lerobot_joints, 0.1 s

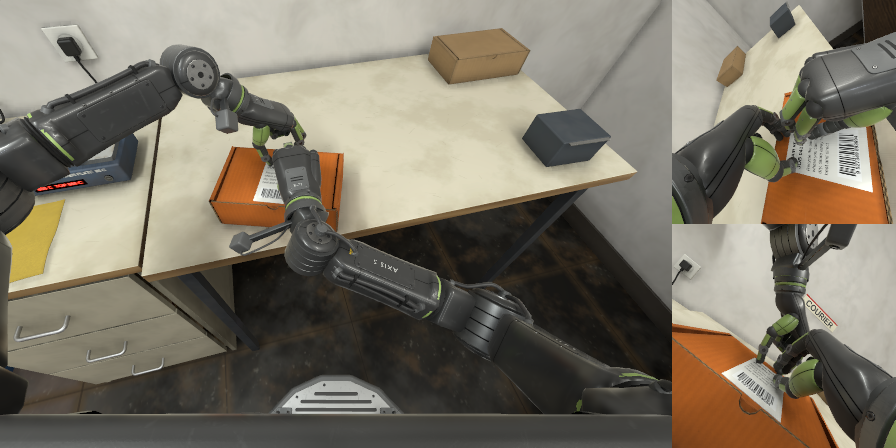R joints 35 6 -66 103 -41 -66 65, 521 95 97, 76 14 -64, 62 16 77, 5, tips 15 34 124, 24 54 126, 6 55 125, -10 41 66, -21 39 59. L joints 80 38 -79 82 95 -58 -24, 560 113 89, 1 0 -100, -45 89 -1, 35, tips 16 -23 124, 23 -72 125, 7 -73 125, -9 -40 66, -21 -39 60. Torso joints 407. Base. Head 0 55. Camera 93 2 515, 57 0 -82, 0 -100 0
{"right_j1.pos": 34.7, "right_j2.pos": 5.7, "right_j3.pos": -66.1, "right_j4.pos": 103.2, "right_j5.pos": -41.3, "right_j6.pos": -65.7, "right_j7.pos": 64.8, "right_grip.pos": 5, "right_thumb_x.pos": 15.3, "right_thumb_y.pos": 34.3, "right_thumb_z.pos": 124.4, "right_index_x.pos": 23.7, "right_index_y.pos": 54.0, "right_index_z.pos": 126.0, "right_middle_x.pos": 5.9, "right_middle_y.pos": 55.1, "right_middle_z.pos": 125.4, "right_ring_x.pos": -9.7, "right_ring_y.pos": 40.5, "right_ring_z.pos": 65.9, "right_little_x.pos": -20.9, "right_little_y.pos": 39.5, "right_little_z.pos": 59.4, "left_j1.pos": 79.6, "left_j2.pos": 38.1, "left_j3.pos": -79.2, "left_j4.pos": 82.4, "left_j5.pos": 95.1, "left_j6.pos": -58.1, "left_j7.pos": -23.6, "left_grip.pos": 36, "left_thumb_x.pos": 15.6, "left_thumb_y.pos": -22.7, "left_thumb_z.pos": 124.0, "left_index_x.pos": 23.4, "left_index_y.pos": -71.6, "left_index_z.pos": 124.9, "left_middle_x.pos": 6.7, "left_middle_y.pos": -73.4, "left_middle_z.pos": 124.8, "left_ring_x.pos": -9.5, "left_ring_y.pos": -40.2, "left_ring_z.pos": 65.9, "left_little_x.pos": -21.3, "left_little_y.pos": -38.8, "left_little_z.pos": 59.6, "t1.pos": 406.6, "forward.pos": 0.0, "left.pos": 0.0, "turn_left.pos": 0.0, "pan.pos": 0.0, "tilt.pos": 55.0}

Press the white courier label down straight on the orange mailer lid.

{"right_j1.pos": 34.5, "right_j2.pos": 5.5, "right_j3.pos": -66.3, "right_j4.pos": 102.1, "right_j5.pos": -41.8, "right_j6.pos": -65.2, "right_j7.pos": 65.2, "right_grip.pos": 0, "right_thumb_x.pos": 15.3, "right_thumb_y.pos": 39.2, "right_thumb_z.pos": 124.3, "right_index_x.pos": 23.6, "right_index_y.pos": 51.3, "right_index_z.pos": 125.7, "right_middle_x.pos": 6.0, "right_middle_y.pos": 50.6, "right_middle_z.pos": 125.4, "right_ring_x.pos": -9.9, "right_ring_y.pos": 40.7, "right_ring_z.pos": 65.0, "right_little_x.pos": -21.1, "right_little_y.pos": 39.4, "right_little_z.pos": 59.2, "left_j1.pos": 78.6, "left_j2.pos": 37.9, "left_j3.pos": -79.5, "left_j4.pos": 81.9, "left_j5.pos": 95.1, "left_j6.pos": -57.5, "left_j7.pos": -24.4, "left_grip.pos": 21, "left_thumb_x.pos": 13.7, "left_thumb_y.pos": -26.8, "left_thumb_z.pos": 123.0, "left_index_x.pos": 24.3, "left_index_y.pos": -70.4, "left_index_z.pos": 125.0, "left_middle_x.pos": 5.8, "left_middle_y.pos": -73.0, "left_middle_z.pos": 125.8, "left_ring_x.pos": -9.5, "left_ring_y.pos": -40.3, "left_ring_z.pos": 65.2, "left_little_x.pos": -21.1, "left_little_y.pos": -38.8, "left_little_z.pos": 59.7, "t1.pos": 406.3, "forward.pos": 0.2, "left.pos": -0.1, "turn_left.pos": 0.0, "pan.pos": -0.1, "tilt.pos": 54.9}
